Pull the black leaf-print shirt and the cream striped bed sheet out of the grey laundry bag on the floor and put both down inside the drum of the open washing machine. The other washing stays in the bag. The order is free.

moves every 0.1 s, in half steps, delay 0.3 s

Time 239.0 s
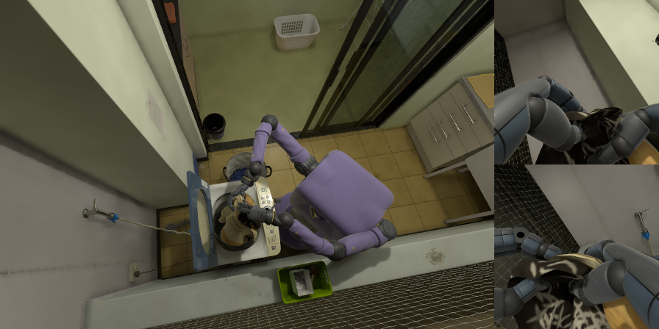C567 R495765306511527404401499488005t518543602i526563606m507564606e537765421 L497752305419551531555583508003t514473605i526454608m507454608e606778260

Li500497500m500497500
Lt500501500
Li500501500m500501500
hold
hold
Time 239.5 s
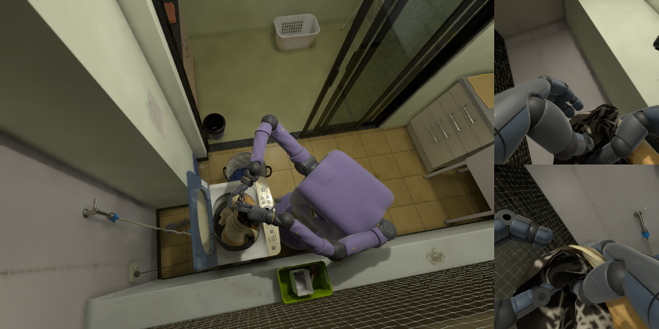C567 R495765306511527404401499488004t518544602i526563606m507563606e537765421 L498752306420551531555583507038t516486605i526433606m507433606e606778260

Lt501506500i500495500m500495500
L510488502500500502500t501520499i500483500m500483500
L514476504502502504500t501530496i500475500m500475500e502486502
L518458505502502508500t501528494e510470502
L520440503504500512500t500511498e514458506
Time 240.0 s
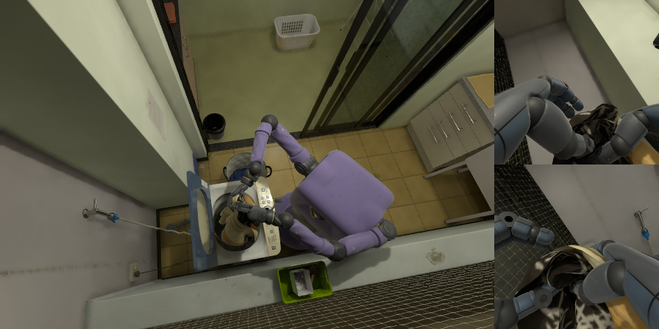C567 R495765306511527404401499488004t518544602i526563606m507563606e537765421 L498752306420551531555583507039t516487605i526433606m507433606e606778260

L522426501504500514500t500500501e514450512
L522420501504500514500t499495502e519452515
L520422501504500514500e517454521
L520432501504500514500t500498501e515462520
L516446501504500512500e511472520
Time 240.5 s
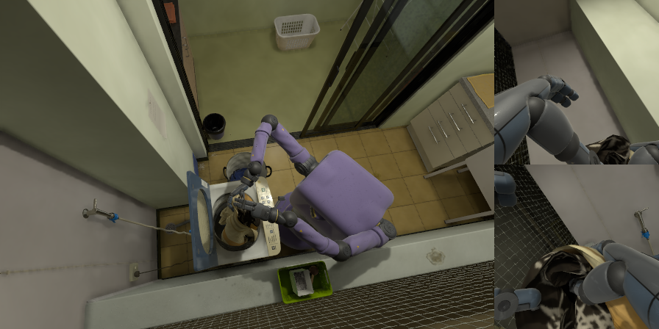C567 R495765306511527404401499488004t518544602i526563606m507563606e537765421 L501740306416543533549587509083t517515603i526409606m507409606e609770260

L512464500502500508500
L510482502
L508492500
L506496500
hold
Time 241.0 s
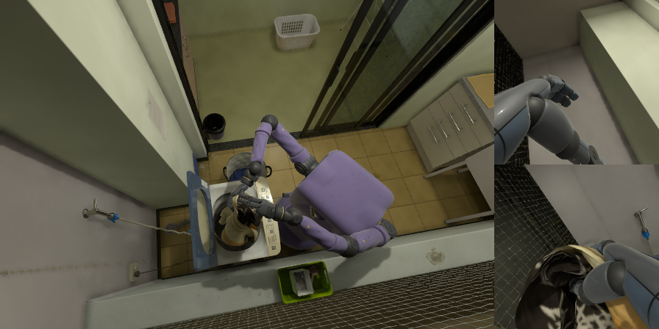C567 R495765306511527404401499488004t518544602i526563606m507563606e537765421 L504724307412533535539591512083t517511604i526408606m507408606e613760264

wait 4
E500501
E500516
E500543
E500570
E500583
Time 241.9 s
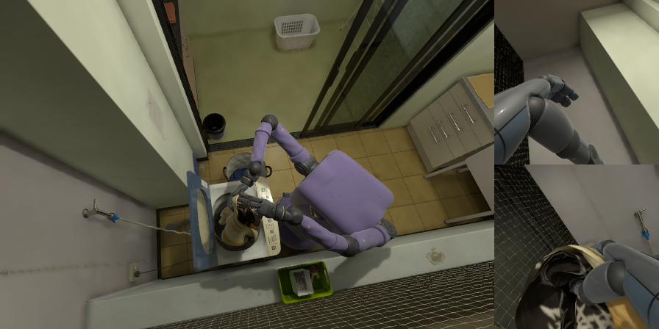C567 R495765306511527404401499488004t518544602i526563606m507563606e537765421 L504723307412533535539591512083t517511604i526408606m507408606e613760265

E500573
E500547
hold
hold
hold
